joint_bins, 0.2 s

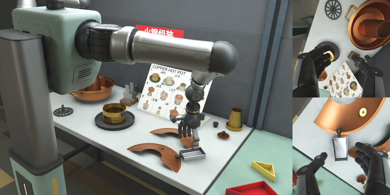R joints 87 72 -118 113 -58 -12 73, 402 -378 96, 3 5 -100, 57 82 6, 75, tips 0 -47 145, 23 45 147, 0 45 147, -23 45 147. L joints 129 59 -126 118 -79 15 -7, 458 332 325, 1 -1 -100, 88 48 1, 56, tips 0 38 145, 23 -35 146, 0 -36 147, -23 -36 147. Torso joints 848. Base. Camera -510 -858 748, 72 57 -40, 63 -78 1

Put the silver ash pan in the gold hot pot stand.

126 128 128 127 131 127 127 149 128 128 128 128 128 128 128 128 128 128 128 128 128 128 128 128 128 128 128 113 128 128 128 128 128 128 128 128 128 128 128 128 128 128 128 128
